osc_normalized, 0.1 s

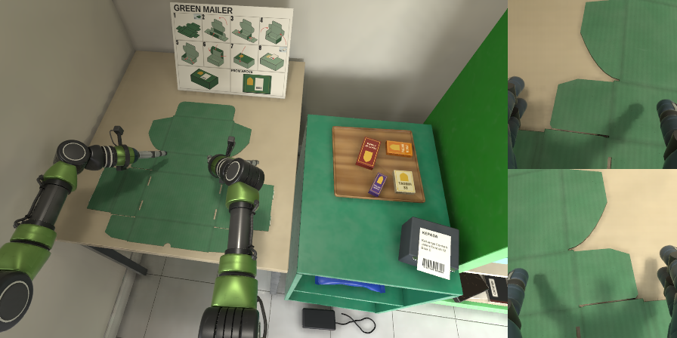R 858 -101 54, 60 -1 -80, -7 -100 -4, 126, tips 0 -75 146, 12 74 147, -12 74 147. L 862 203 53, 60 -1 -80, 4 -100 4, 126, tips 0 75 145, 12 -74 147, -12 -74 147. Base. Camera 391 -256 859, 49 9 -87, 12 -99 -4

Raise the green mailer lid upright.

[-0.001, -0.002, 0.001, -0.001, 0.006, 0.000, -1.00, 0.000, 0.000, 0.000, 0.000, 0.000, 0.000, 0.000, 0.000, 0.000, 0.003, 0.000, 0.002, 0.000, 0.000, 0.000, -1.00, 0.000, 0.000, 0.000, 0.000, 0.000, 0.000, 0.000, 0.000, 0.000, 0.000, 0.000, 0.000]
